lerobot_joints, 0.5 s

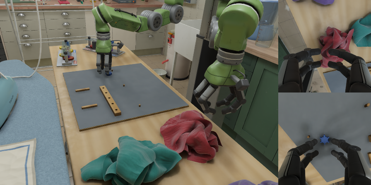R joints -20 5 65 37 52 -137 8, 540 -31 39, 0 0 -100, 45 89 0, 36, tips 18 -26 147, 18 26 147, -18 26 147, -18 -26 147. L joints 49 -4 85 37 109 161 -139, 378 535 124, 0 0 -100, 95 -32 0, 17, tips 18 16 131, 18 -16 131, -18 -16 130, -18 16 130. Torso joints 700. Base. Camera 787 893 454, -37 -79 -49, -91 40 4
{"right_j1.pos": -19.6, "right_j2.pos": 4.9, "right_j3.pos": 65.2, "right_j4.pos": 37.0, "right_j5.pos": 51.9, "right_j6.pos": -136.7, "right_j7.pos": 7.8, "right_grip.pos": 28, "right_thumb_x.pos": 18.4, "right_thumb_y.pos": -25.8, "right_thumb_z.pos": 146.9, "right_index_x.pos": 18.4, "right_index_y.pos": 25.7, "right_index_z.pos": 147.0, "right_middle_x.pos": -18.4, "right_middle_y.pos": 26.0, "right_middle_z.pos": 146.6, "right_ring_x.pos": -18.4, "right_ring_y.pos": -25.8, "right_ring_z.pos": 146.6, "left_j1.pos": 48.7, "left_j2.pos": -4.2, "left_j3.pos": 85.2, "left_j4.pos": 36.7, "left_j5.pos": 108.7, "left_j6.pos": 160.8, "left_j7.pos": -138.5, "left_grip.pos": 13, "left_thumb_x.pos": 18.4, "left_thumb_y.pos": 16.1, "left_thumb_z.pos": 130.8, "left_index_x.pos": 18.4, "left_index_y.pos": -16.5, "left_index_z.pos": 130.8, "left_middle_x.pos": -18.4, "left_middle_y.pos": -16.2, "left_middle_z.pos": 130.1, "left_ring_x.pos": -18.4, "left_ring_y.pos": 16.2, "left_ring_z.pos": 130.3, "t1.pos": 700.3, "forward.pos": 0.0, "left.pos": 0.0, "turn_left.pos": 0.0}

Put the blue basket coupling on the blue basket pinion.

{"right_j1.pos": -19.7, "right_j2.pos": 4.8, "right_j3.pos": 63.7, "right_j4.pos": 37.7, "right_j5.pos": 50.7, "right_j6.pos": -134.9, "right_j7.pos": 6.6, "right_grip.pos": 28, "right_thumb_x.pos": 18.4, "right_thumb_y.pos": -25.3, "right_thumb_z.pos": 146.5, "right_index_x.pos": 18.4, "right_index_y.pos": 25.8, "right_index_z.pos": 147.0, "right_middle_x.pos": -18.4, "right_middle_y.pos": 26.1, "right_middle_z.pos": 146.6, "right_ring_x.pos": -18.4, "right_ring_y.pos": -25.4, "right_ring_z.pos": 146.3, "left_j1.pos": 48.7, "left_j2.pos": -4.2, "left_j3.pos": 85.1, "left_j4.pos": 36.7, "left_j5.pos": 108.7, "left_j6.pos": 160.8, "left_j7.pos": -138.5, "left_grip.pos": 13, "left_thumb_x.pos": 18.4, "left_thumb_y.pos": 16.1, "left_thumb_z.pos": 130.9, "left_index_x.pos": 18.4, "left_index_y.pos": -16.4, "left_index_z.pos": 130.9, "left_middle_x.pos": -18.4, "left_middle_y.pos": -16.3, "left_middle_z.pos": 130.0, "left_ring_x.pos": -18.4, "left_ring_y.pos": 16.0, "left_ring_z.pos": 130.2, "t1.pos": 700.3, "forward.pos": 0.1, "left.pos": 0.0, "turn_left.pos": 0.0}
